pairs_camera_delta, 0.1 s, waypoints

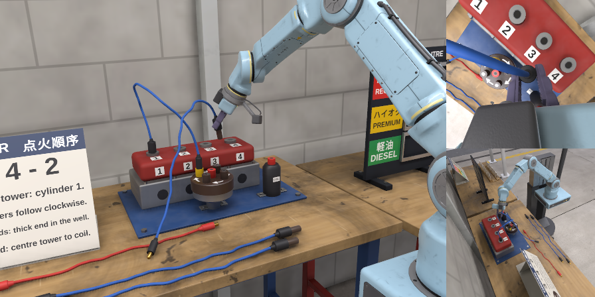R -18 -70 1116, -48 75 45, 24 -38 89, 22. Base. Camera 489, -4 -96 -29

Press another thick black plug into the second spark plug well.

position x=-75 y=+7 z=+24 rotation rx=-1.4 ry=-0.8 rz=+3.3 grip=-22 | base forward=+0 left=+0 turn_left=+0.0
